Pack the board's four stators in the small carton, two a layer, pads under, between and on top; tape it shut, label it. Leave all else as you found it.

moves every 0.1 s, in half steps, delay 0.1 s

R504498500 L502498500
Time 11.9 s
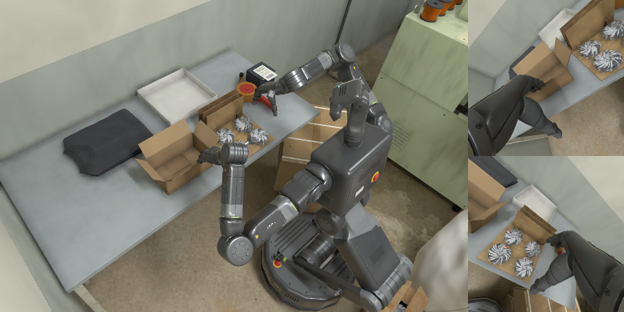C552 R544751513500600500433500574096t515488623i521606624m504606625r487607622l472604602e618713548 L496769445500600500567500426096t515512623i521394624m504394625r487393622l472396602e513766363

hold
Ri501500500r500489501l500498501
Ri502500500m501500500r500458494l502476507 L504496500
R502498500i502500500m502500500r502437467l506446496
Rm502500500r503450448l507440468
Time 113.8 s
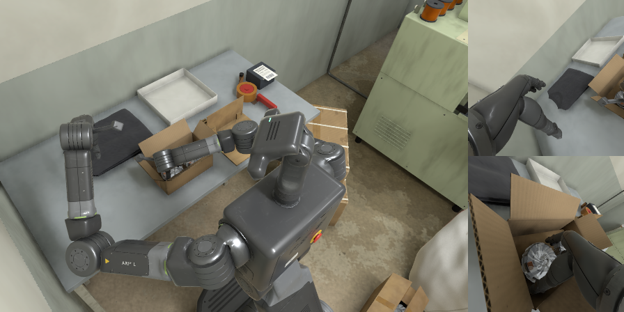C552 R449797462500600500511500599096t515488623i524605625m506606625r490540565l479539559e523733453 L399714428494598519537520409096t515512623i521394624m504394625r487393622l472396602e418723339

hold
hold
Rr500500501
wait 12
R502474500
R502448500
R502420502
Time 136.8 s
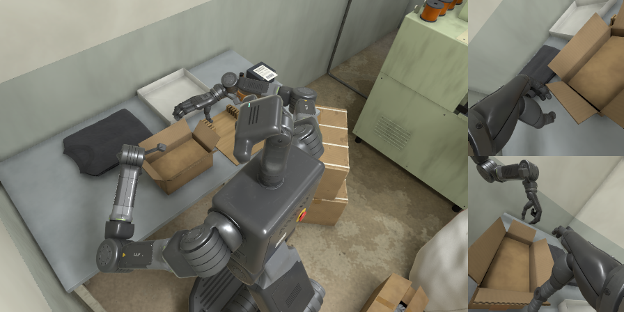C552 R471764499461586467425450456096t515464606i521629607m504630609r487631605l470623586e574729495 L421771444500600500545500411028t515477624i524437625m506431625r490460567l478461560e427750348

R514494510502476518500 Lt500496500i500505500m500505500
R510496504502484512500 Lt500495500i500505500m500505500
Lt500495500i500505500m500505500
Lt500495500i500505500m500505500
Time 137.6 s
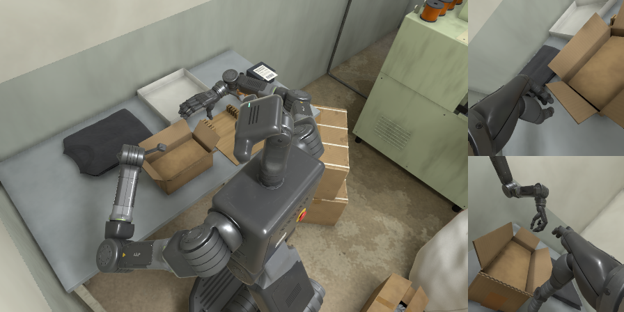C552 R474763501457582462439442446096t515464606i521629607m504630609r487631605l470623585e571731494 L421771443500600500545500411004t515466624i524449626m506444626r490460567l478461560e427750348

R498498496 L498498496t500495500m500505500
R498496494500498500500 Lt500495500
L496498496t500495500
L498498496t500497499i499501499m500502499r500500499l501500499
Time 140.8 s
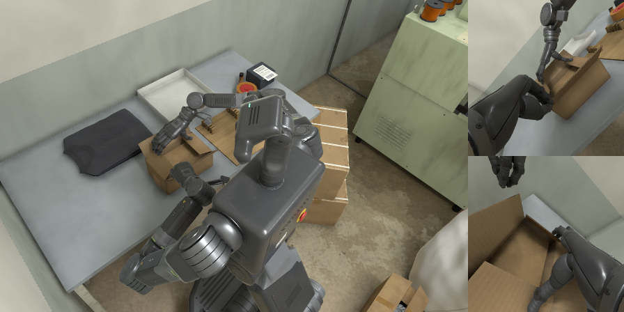C552 R451786480490599492426487434096t515464607i521630607m504631608r487631605l470624584e545729494 L466774432472591532539541418000t515459624i524450625m506450625r490457556l478459551e443767338

R500534500514502484500 L476514532502500504500r500501503l501501502
R502524500508502490500m500499500 L460494544504500504500t500497499l500500502
L456492548504500504500t501496499m500502499l500500501
L452498550502500502500t500496499m500498501e480482522
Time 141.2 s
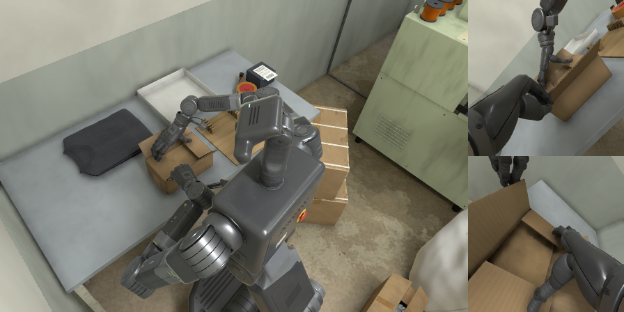C552 R450791480499600500425500434096t515464607i521630607m504632607r487631605l470624584e542728493 L462776439470589534538544419000t515460624i524450625m506454624r490458560l478460554e441766340

Rt501501500 L448510554500500502500i500501500m500497501e480482524
Rm501498502 L446522556e484484522
Rt502501500m501497502 L448532554i499502499e490488520
Rm501497502 L454528548t500497499i499502499
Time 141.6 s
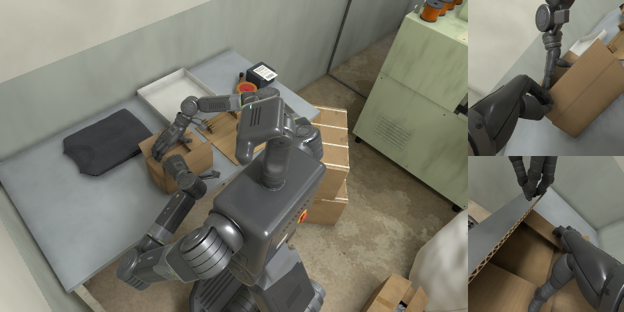C552 R450791480499600500425499434096t515463606i521630607m504632607r487631605l470624584e542728493 L453777449468588535537545419000t515459624i524450625m506451624r490458560l478460554e438763345

Rm500497502 L464536538
L472546526
Rm501497502 L480548518
Rm501497502 L486538510t501492497i499502499m500502499l501500501
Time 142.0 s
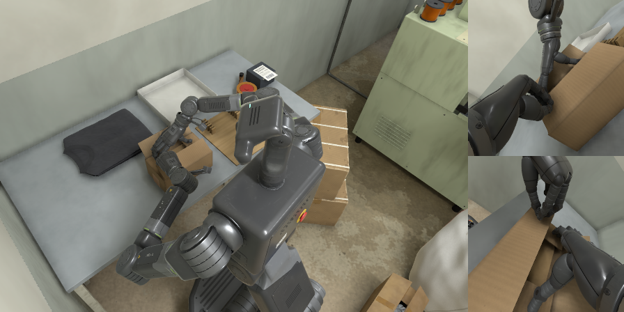C552 R451791480499600500425499434096t515464606i521630607m504631608r487631605l470624584e542728493 L447783455469588535537545419000t515460624i523451625m506451625r490458560l478460554e439763347

R502502502m501497502 Lt501488496i499506498m499505498r500500499l501500499
Lt502489495m499506497r500499498l500499498
Lt502490496r500499497
Rt500499500 Lt502491496m500505497l500499498
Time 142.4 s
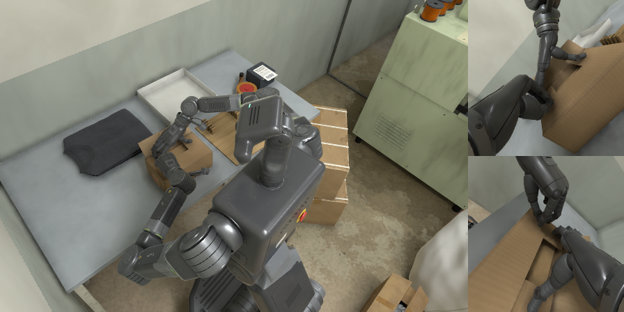C552 R451792480499600500425499434096t516464606i521630607m504631608r487631605l470624584e542729493 L445786456469588535537545419000t515455622i524450625m505450625r490458559l478459553e439763347

R502488500m500497502 Lr500499498
R502460500 Lt501492497
R500428506e504462514 Li498505498l500500499
R498404518t499500500m500502499e502450516 Lt501493497
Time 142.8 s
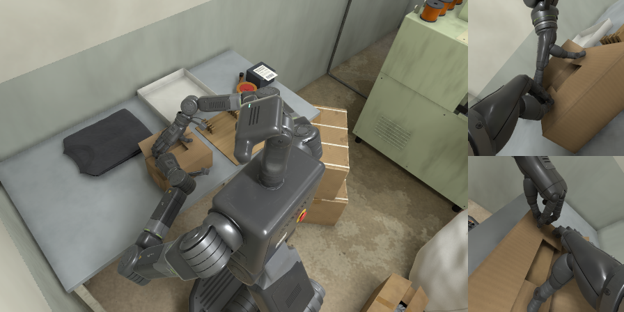C552 R451787480500600500425500434096t516463606i521630607m504628610r487631605l470624584e543725494 L445786457468588535537546419000t515455622i525451625m505450625r490457557l478458552e439763347

R492410540
R487442574 Lm500504498
R481474600 Lt502493497
R477492612
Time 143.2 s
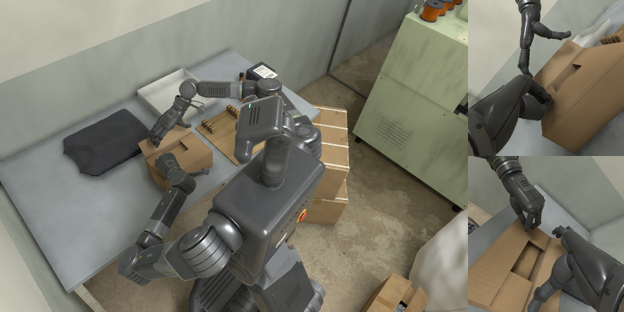C552 R449773491499600500425500434096t515463606i521630607m504630609r487631605l470624584e539719495 L445786456468588535537546419000t515455622i524450625m505450625r490457556l478458551e439764347

R479500602 Lt502494497
R483510582 Lm499504498
R488518564 Lt501494497i499504498
R496528540 Lt501493497i498505498m500504498
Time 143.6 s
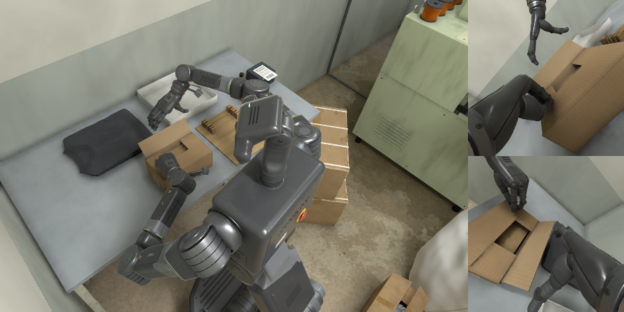C552 R445774510500600499425499434096t515463606i521630607m504630609r487631605l470624584e524718489 L445786457468588535537545419000t515455621i524451625m504451624r490457556l478458551e439764347

R508542510
R522538482 Lm501504498
R536512464e582514537 Lt502492498m501504498
R544488452
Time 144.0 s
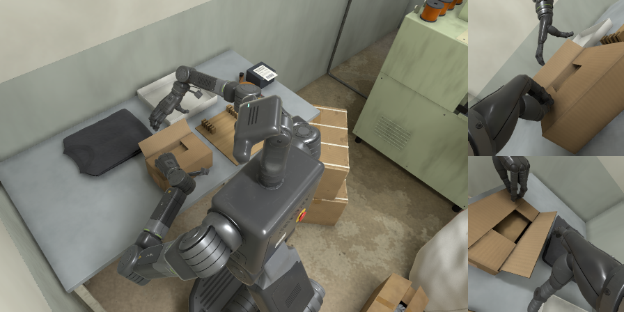C552 R447781511500600500425500434096t515463606i521630607m504630609r487631605l470624584e529722491 L445786457469588535537546419000t515454621i524451625m504451624r490457556l478458551e439764346

R550486444 Lm501505498
R552496440i503499501
R550510440 Lt502492498i497507497m501506497
R546526444i505498502
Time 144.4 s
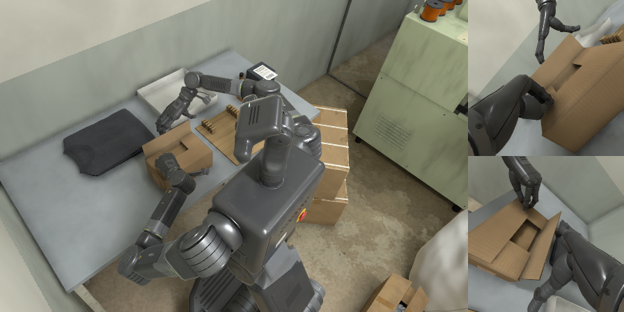C552 R456778501499600500425499434096t515463606i518631606m504630609r487631605l470624584e547722496 L445786457468588535537546419000t515453622i524450625m505451625r490457556l478458551e439763346

R540544452i505498502
R532556464i506497503
R522564474e512520496
R510556484i506495504 Li498508497
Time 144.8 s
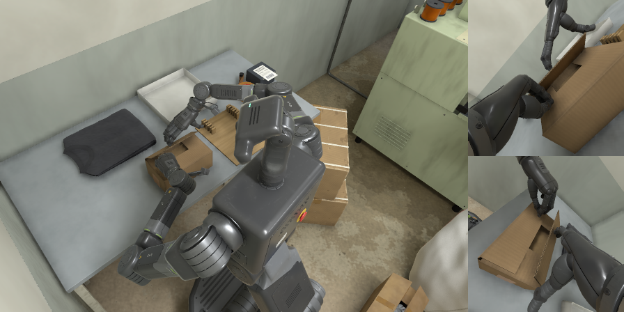C552 R463786493498600499424498435096t515463606i519633605m504630609r487631605l470624584e554726496 L445786456468588535537546419000t515453622i524449626m506450625r490457556l478458551e439763346

R504536492
Ri503496503
Ri501497502 Lt501494498i498507497m500505497r499500499
Lt500504500i499502499m500501499l500499499
